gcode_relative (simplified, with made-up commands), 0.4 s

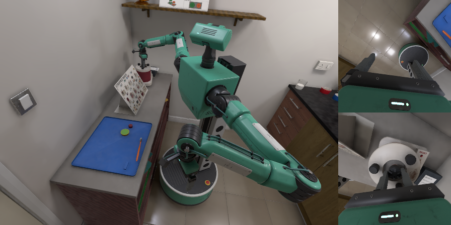R 217 -852 205, 0 0 -100, 8 -100 0, 36. L 389 448 314, 0 0 -100, 0 -100 0, 110. Base. Camera 598 732 900, -32 -71 -63, -93 36 7

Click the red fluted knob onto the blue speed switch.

T1 G91 G1 X0.4 Y0.1 Z0.0 A-0.2 B0.2 C-0.1 S51.3
